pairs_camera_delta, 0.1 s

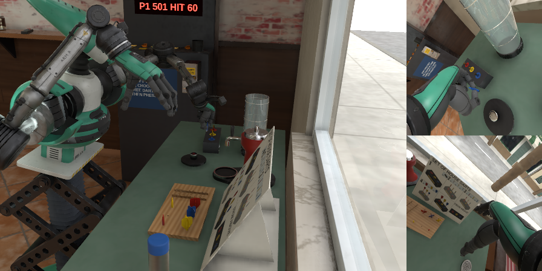R -130 -67 893, -2 93 36, 99 8 -14, 96, tips 15 -12 123, 21 106 124, 4 106 125, -13 107 122, -28 104 102. L 11 -27 1554, -11 90 42, -42 34 -84, 0, tips 18 -36 106, 19 -54 107, 7 -45 64, -10 -42 58, -21 -41 52. Base. Camera 669, 2 -93 -36

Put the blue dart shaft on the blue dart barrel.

R: position x=+0 y=+0 z=+0 thumb thumb_x=+0 thumb_y=+0 thumb_z=+0 | L: position x=+13 y=-12 z=+58 rotation rx=+0.9 ry=-10.1 rz=-4.2 thumb thumb_x=+0 thumb_y=-3 thumb_z=-2 index index_x=+1 index_y=+3 index_z=-2 middle middle_x=+0 middle_y=+0 middle_z=+0 ring ring_x=+0 ring_y=+0 ring_z=+0 little little_x=+1 little_y=+1 little_z=+1 | base forward=+0 left=+0 turn_left=+0.0
